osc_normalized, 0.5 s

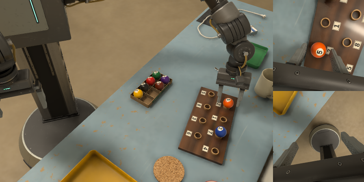R 457 8 994, 0 0 -100, 0 -100 0, 110. L 485 699 826, 29 -8 -95, -62 -77 -13, 58. Camera 965 197 1554, -64 19 -75, 28 96 0

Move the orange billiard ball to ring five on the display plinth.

[0.000, 0.000, 0.000, 0.000, 0.000, 0.000, -1.00, 0.009, 0.000, -0.028, 0.000, 0.000, 0.000, 0.53]
